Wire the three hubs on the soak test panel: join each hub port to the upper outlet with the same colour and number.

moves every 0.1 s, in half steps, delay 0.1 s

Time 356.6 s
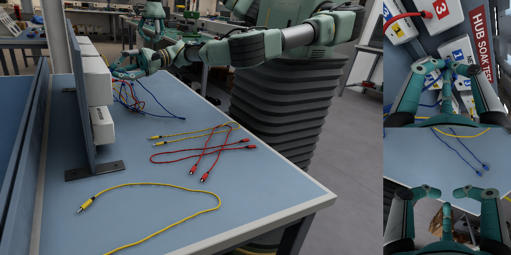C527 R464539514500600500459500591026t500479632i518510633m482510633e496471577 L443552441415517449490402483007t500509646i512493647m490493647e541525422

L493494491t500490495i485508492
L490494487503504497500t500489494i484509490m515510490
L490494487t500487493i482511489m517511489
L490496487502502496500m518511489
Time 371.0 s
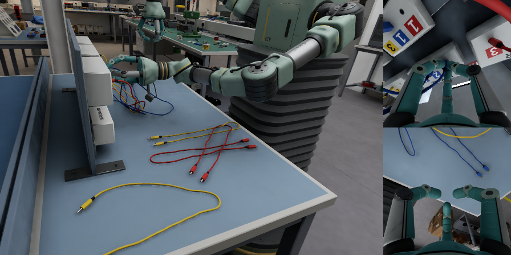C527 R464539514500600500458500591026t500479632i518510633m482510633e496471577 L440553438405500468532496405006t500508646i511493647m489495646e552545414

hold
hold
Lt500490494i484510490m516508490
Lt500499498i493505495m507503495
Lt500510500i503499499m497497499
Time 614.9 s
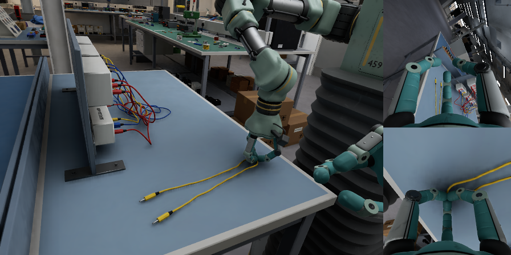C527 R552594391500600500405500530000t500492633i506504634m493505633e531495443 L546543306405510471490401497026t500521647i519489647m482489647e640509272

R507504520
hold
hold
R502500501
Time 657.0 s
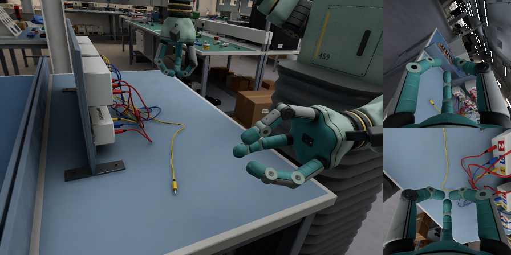C527 R494547412500600498415501552008t500487633i510506633m489506633e510469482 L521543317405510470490401497026t500521647i518490646m482489646e618505287

R567536385495456502500t500504497i495497496m505497496
R564536386496458500500t500501499i498498498m502499498
R562538385495456502500t500504498i495497497m505497497
R553544388495456502500t500505497i492496495m508496495
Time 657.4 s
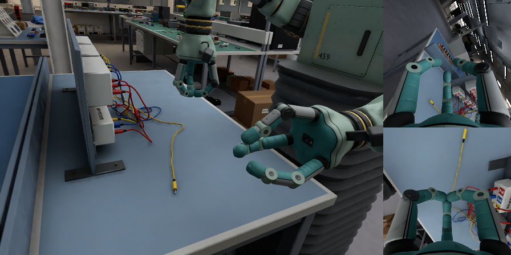C527 R506553391500600496404501527001t500490631i507504631m492504631e509473464 L522543317405510470490401497026t500521647i518490646m482489646e618505287

R527560396495464502500t500506497i491495494m509495494 L501496503
R493578410496474500500t500498502i501501502m499501502 L501496503
R458592432t500499502i503502502
R434596450497494501500
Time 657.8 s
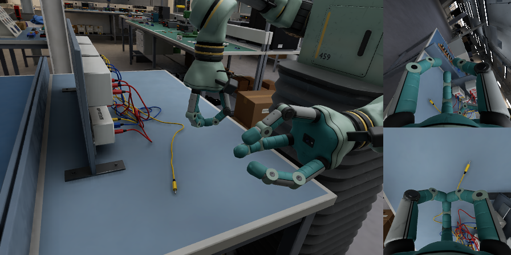C527 R509565373501600494400501507001t500490632i507503632m493503631e510481445 L522543317405510470490401497026t500521647i518490646m482489646e618505287

R428590465
R435576474
R453554482
R470534489
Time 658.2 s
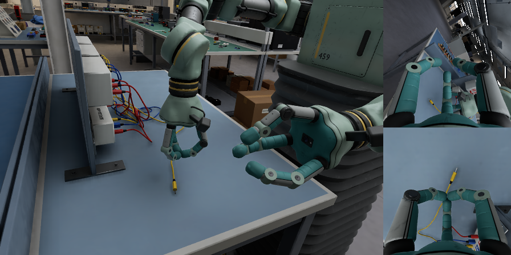C527 R497581366501600493400501505003t500491633i508505633m492504633e511496436 L521543317405510470490401497026t500521647i518490646m482489646e618505287

R486516496
hold
hold
hold
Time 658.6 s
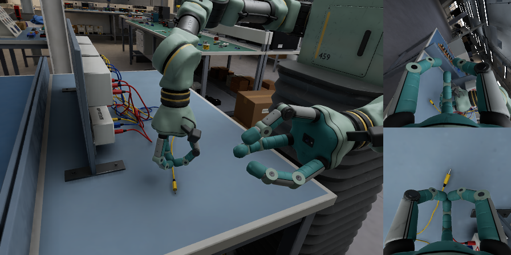C527 R494584364500600493400501505003t500491633i508505633m492504633e512501433 L522543317405510470490401497026t500521647i518490646m482489646e618505287

hold
hold
hold
R499496506 L499496506
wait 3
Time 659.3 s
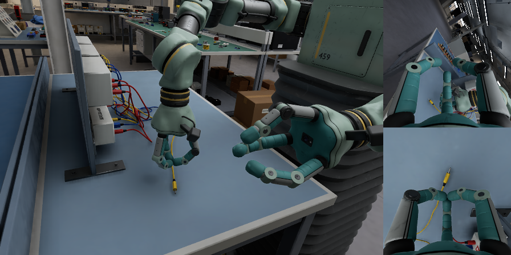C527 R494584365500600493400501505003t500491633i508505633m492504633e512501433 L521543317405510470490401497026t500521647i518490646m482489646e617505287

hold
Rt500497500i503502500m497502500
Rt500488500i510506500m490506500
Rt500489500
hold
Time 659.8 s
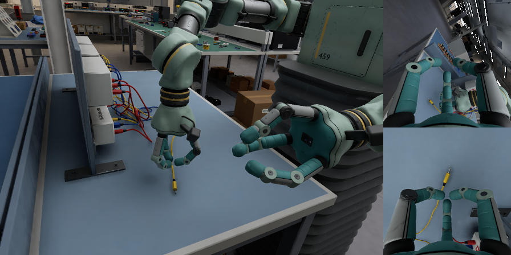C527 R494584365500600493400501505016t500483633i514508632m487508633e512501433 L521543318405510470490401497026t500521647i518490646m482489646e617505287

hold
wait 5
R501498503
R502504496
R505512489500498500500
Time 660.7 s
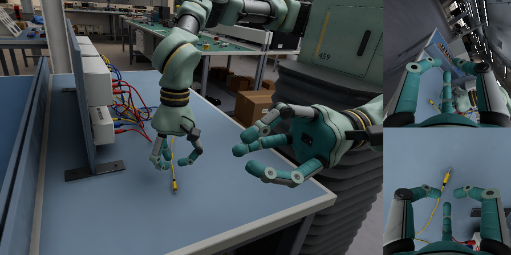C527 R494584365500600493400501505026t500479633i518511633m482510633e512501433 L521543318405510470490401497026t500521647i518490646m482489646e617505287

R507526475500496500500
R510540463500494500500
R509544465
R508540477
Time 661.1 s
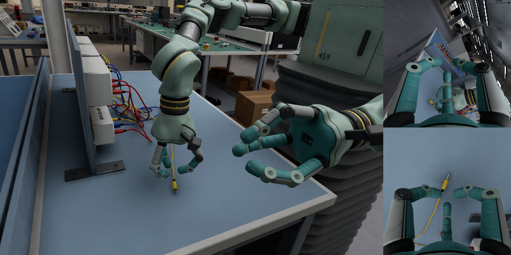C527 R495588360501600493400501504026t500479633i518511633m482510633e514505428 L521542318405510470490401497026t500521647i518490646m482489646e617505287

R503528493
R502522501
R500514504
R503508503
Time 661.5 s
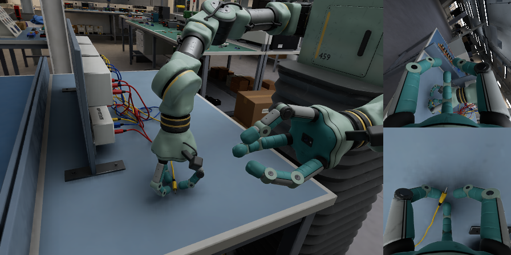C527 R495595357501600493400501503026t500479633i518511633m482510633e517511424 L521543317405510470490401497026t500521647i518490646m482489646e617505287

hold
L501498503
hold
hold
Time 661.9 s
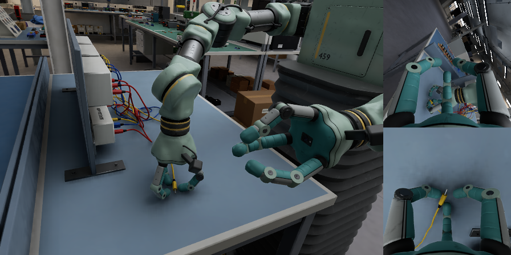C527 R495596357501600493400501503026t500479633i518511633m482510633e517512424 L521543317405510470490401497026t500521647i518490646m482489646e617505287

hold
R500498504t500506500i496497500m505498500
R500500504
Rt500505500i495497500m505497500
Rt500504500i495498500m504497500
Rt500499500i495498500m504497500
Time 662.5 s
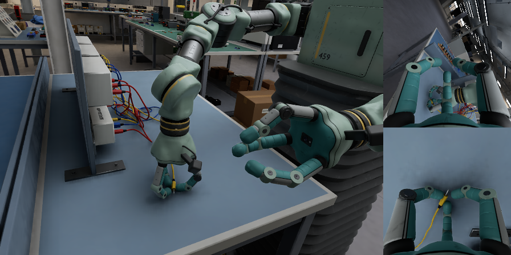C527 R495596357501600493400501503016t500484633i515508633m486508633e517512424 L521543318405510470490401497026t500521647i518490646m482489646e617505287

Ri495498500m504497500
Ri495497500m504497500
Ri495497500m504497500
Ri495497500m504497500
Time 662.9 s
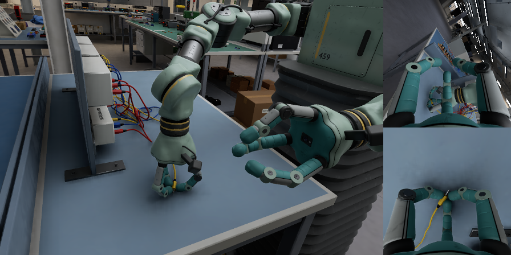C527 R495596357501600493400501503010t500483633i509506633m490506633e517512424 L521543318405510470490401497026t500521647i518490646m482489646e617505287

Rm504497500
Rt500501500i499499499
Rt500505498i495497496m504498497
Rt500508495i491495492m507496493
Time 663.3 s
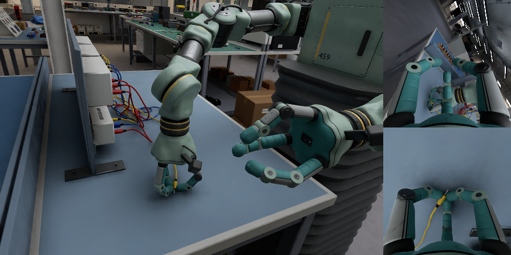C527 R495596357501600493400501503006t500483633i506504634m493504633e517512424 L521543318405510470490401497026t500521647i518490646m482489646e617505287

R503498503t500509494i489494490m509494491
R503492503t500507496i491495493m508495493
R507480505t500508496i490494493m509494493
R519456512i489494492m510494492
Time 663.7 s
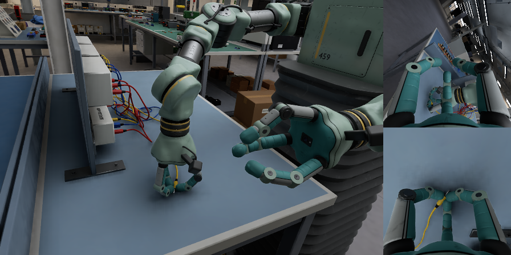C527 R495597357501600493400501502003t500485632i505503632m494504632e517512424 L521543318405510470490401497026t500521647i518490646m482489646e617505287

R537432520
R558410532
R575400539t500508495 L501496507
R573392547 L498498519
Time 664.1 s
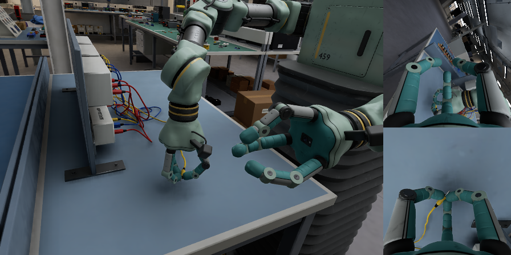C527 R500587359500600493400501503003t500485632i505503633m494504632e514503429 L521543318405510470490401497026t500521647i518490646m482489646e617505287

R561390550500504500500e493404547 L492498538
R531398550499526502500 L480498572
R501414548498554506500 L470498600
R471430546496578509500 L462500623499498502500e376548555
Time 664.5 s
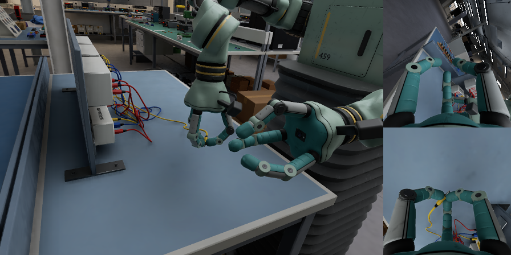C527 R511568367499600492400500506003t500485632i505503633m494504632e512485438 L520543323405510470490401497026t500521647i518490646m482489646e612507288

R452440545493590510500 L460500633e372558569
R437446545491594511500 L463498632e379558579
R429450543489594510500 L466498625
R431456540486586512500 L472498606
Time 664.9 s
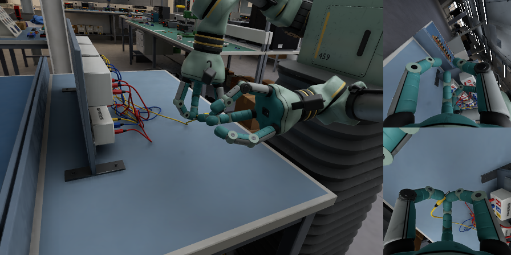C527 R504557375489599492416495554003t500485632i505503633m494504632e512476447 L513543345405510470491400497026t500521647i518490646m482489646e590517300

R439462535487572510500 L478498586
R457472525491552507500 L485496559
R473480517494534504500 L492496538
R488490508497518503500 L497498518
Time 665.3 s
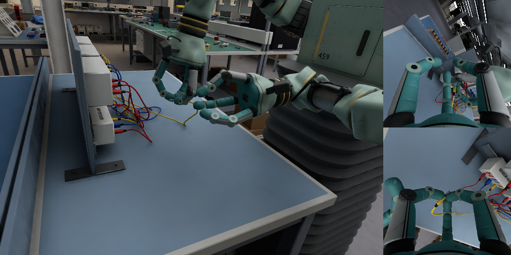C527 R492551381480598491449497586003t500485632i505503633m494504632e511472453 L508543361405510469491400497026t500521647i518490646m482489646e578526312

L501498507
hold
hold
hold
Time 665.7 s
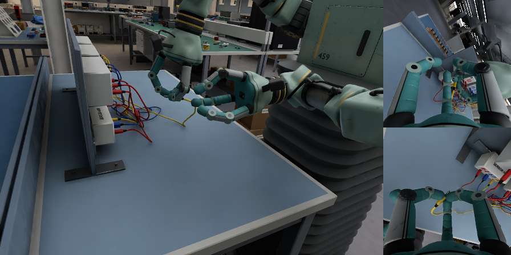C527 R490550382478597492456498590003t500485632i505503633m494504632e511471454 L507543363405509469491400497026t500521647i518490646m482489646e577528314

hold
R504498500
hold
L503496499
hold
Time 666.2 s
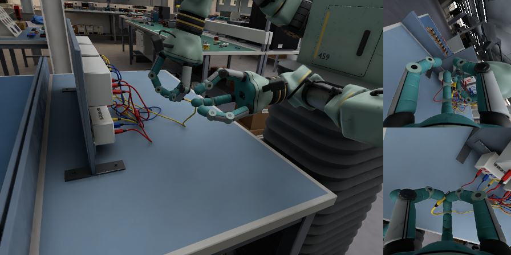C527 R490550381478597492456498590003t500485632i505503633m494504632e511471454 L507543363405509470491400497026t500521647i518490646m482489646e577527313

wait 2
L503498503
B500497500
B499491500
B498483500
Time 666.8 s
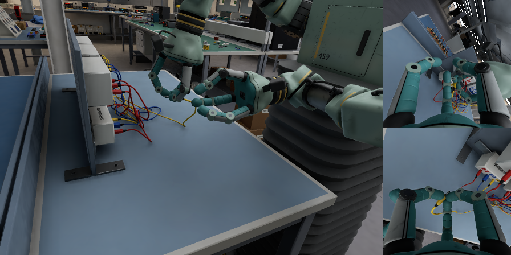C527 R490550381478597492456498590003t500485632i505503633m494504632e511471454 L507543363405509470491400497026t500521647i518490646m482489646e577527314

B497476500
L500496511 B496469500
B496462500
B495456500
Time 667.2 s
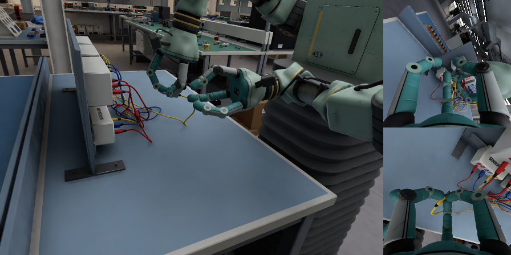C527 R488550390478597492456498590003t500485632i505503633m494504632e508471462 L505543371405509470491400497026t500521647i518490646m482489646e574528322

B495450500
B494445499
B493440499
B492437500
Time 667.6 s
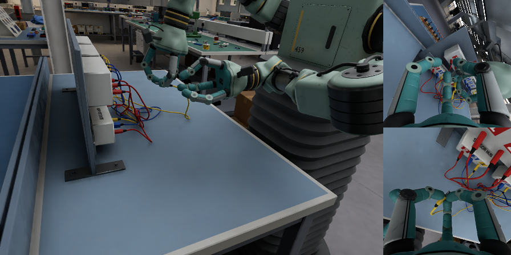C527 R481550408478597492456497590003t500485632i505503633m494504632e502471481 L498543389405509470491400497026t500521647i518490646m482489646e567527340

B492433500
B492430500
B492427499
B492426500
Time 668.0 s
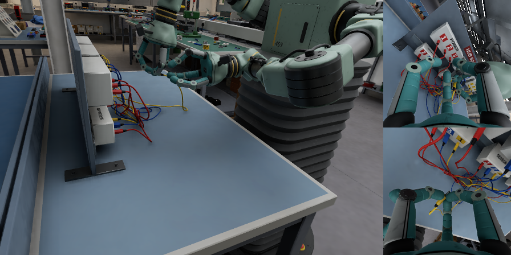C527 R473550434478597492456498590003t500485632i505503633m494504632e494471506 L490543415405509470491400497026t500521647i518490646m482489646e559527366

B491425500
R501498503 B491425500
B491425499
B492426499
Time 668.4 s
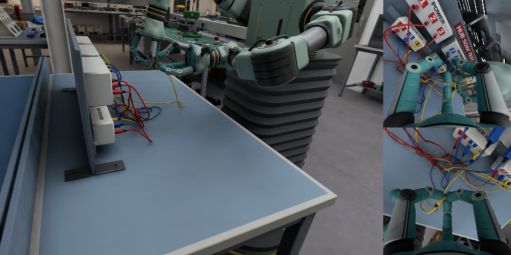C527 R463550463478597492456498590003t500485632i505503633m494504632e484471535 L480543444405509470491400497026t500521647i518490646m482489646e549527394

B492428500
B492431500
B493435500
B493439499
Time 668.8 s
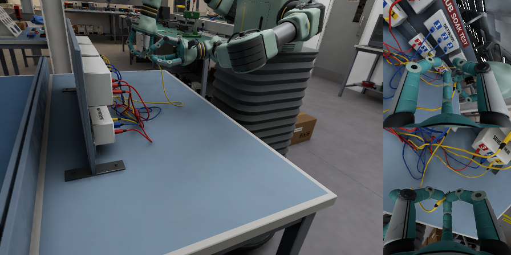C527 R453550491478597491456498590003t500485632i505503633m494504632e475471562 L470543472405509470491400497026t500521647i518490646m482489646e540527422

B494443500
B494448500
B495453500
B495459499
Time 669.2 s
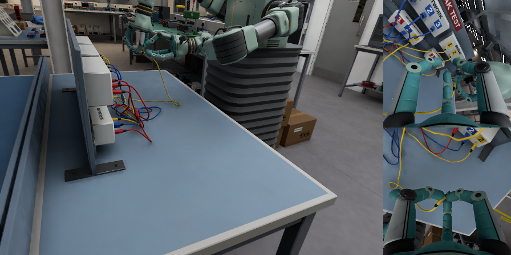C527 R445550513478597491456498590003t500485632i505503633m494504632e467471585 L463543494405509470491400497026t500521647i518490646m482489646e532527444

B496466500
B497473500
B497480500
B498487500
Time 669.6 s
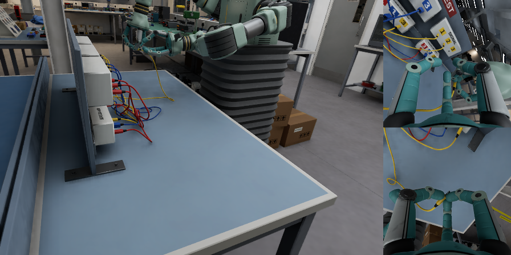C527 R441550527478597491456498590003t500485632i505503633m494504632e462471598 L458543509405509470491400498026t500521647i518490646m482489646e527527458

hold
hold
hold
hold
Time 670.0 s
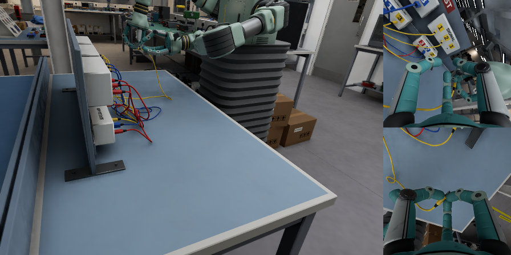C527 R440550530478597491456498590003t500485632i505503632m494504632e461471602 L457543511405509470491400497026t500521647i518490646m482489646e526527461

hold
hold
R496496500
R487496494 L502496505
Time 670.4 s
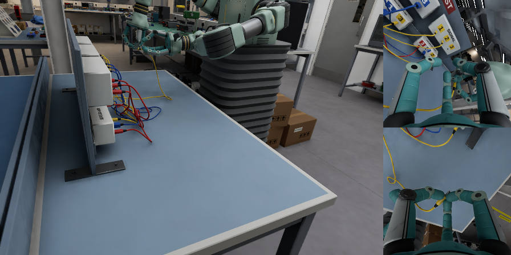C527 R440550530478597492456498590003t500485632i505503632m494504632e461471602 L457543511405509470491400497026t500521647i518490646m482489646e526527461

R478498486 L499498517
R474498484 L493498536
R478498486 L488498558
R485496494 L485496570
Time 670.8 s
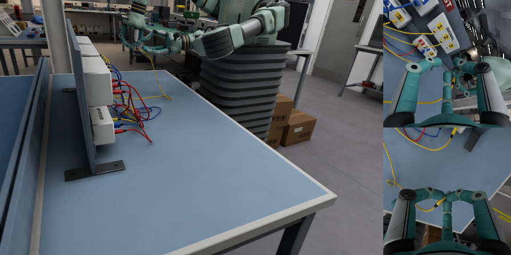C527 R437550528478597492456498590003t500485632i505503632m494504632e461473600 L457543513405509470491400497026t500521647i518490646m482489646e525529463

R494496499 L488496562
R499496502 L493496547
hold
L502498510
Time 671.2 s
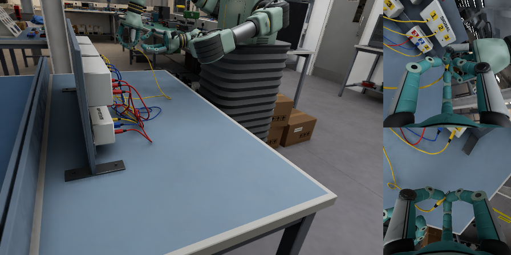C527 R434550527478597492456498590003t500485632i505503632m494504632e461473598 L454543524405509470491400497026t500521647i518490646m482489646e519534473

hold
hold
hold
hold
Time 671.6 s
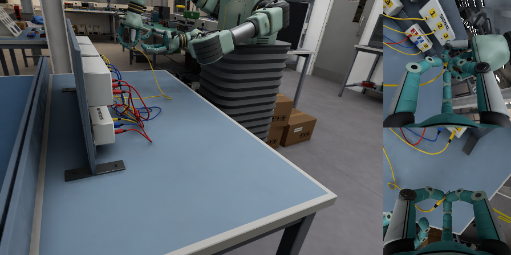C527 R434550527478597492456498590003t500485632i505503633m494504632e461473598 L454543525405509470491400497026t500521647i518490646m482489646e519535474

hold
hold
L495500511499504502500
L487508520499506502500e484472506
L474520524498510504500e482466507
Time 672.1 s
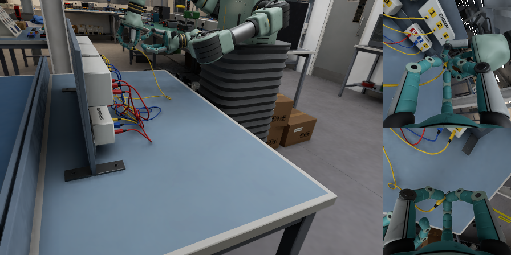C527 R434550527478597492456498590003t500485632i505503633m494505632e461473598 L453543526405509471491400498026t500521647i518490646m482489646e519535474

L468530519498512504500e484464506
L464530508e487464501
L462522501501508503500e488466502
L465510496
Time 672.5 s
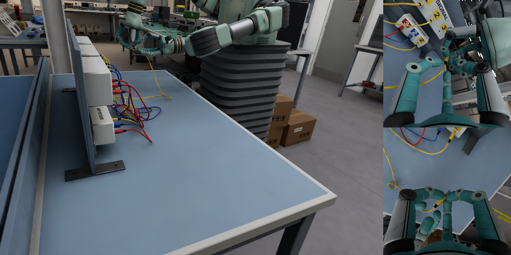C527 R434550527478597492456498590003t500485632i505503633m494505632e461473598 L447548529403507476493400499026t500521647i518490646m482489646e516530475

L470502494500502500500
L480496496
L488496497
hold
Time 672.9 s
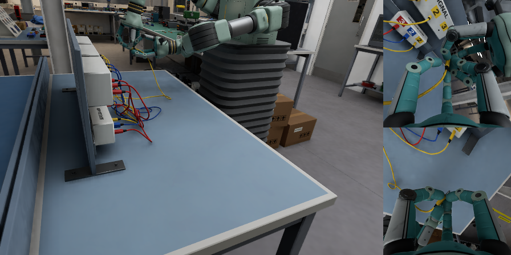C527 R434550527478597492456498590003t500485632i505503633m494505632e462473598 L442549528403507478494400499026t500521647i518490646m482489646e514526476

hold
hold
Lt500495500i497502500m503502500
Li496502500m504502500
Lt500495500i496502500m504502500
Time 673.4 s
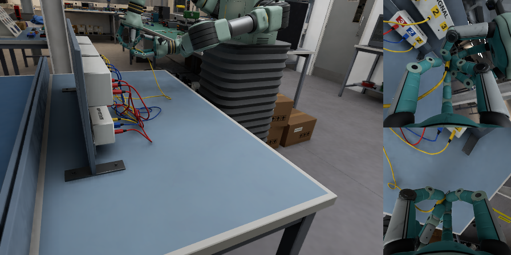C527 R434550527478597492456498590003t500485632i505503633m494505632e462473598 L441549527403507478493400499023t500519647i517490647m483490647e514525476

Lt500495500i496502500m504502500
Lt500495500i496502500m504503500
Lt500495500i496502500m504503500
Lt500495500i496503500m504503500
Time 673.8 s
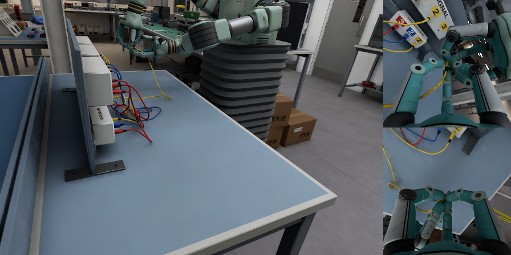C527 R434550527478597492456498590003t500485632i505503633m494505632e462473598 L441549527403507478493400499011t500513647i512493647m487493647e514525476

Lt500499500i496503500m505503500
Li499500500m505503500
Lt500496498i496502498m503502498
Lt500489495i490506494m509505494
